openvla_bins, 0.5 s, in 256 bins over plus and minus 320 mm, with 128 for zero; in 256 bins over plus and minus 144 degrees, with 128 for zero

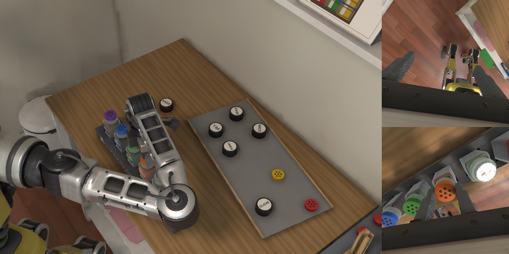R -125 87 1315, 1 67 74, 33 70 -63, 37. L -660 -261 1327, 0 67 74, 95 23 -21, 110. Base. Camera 1973, 0 -67 -74

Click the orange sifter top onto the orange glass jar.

128 127 127 128 128 128 110 128 128 128 128 128 128 255 128 128 128
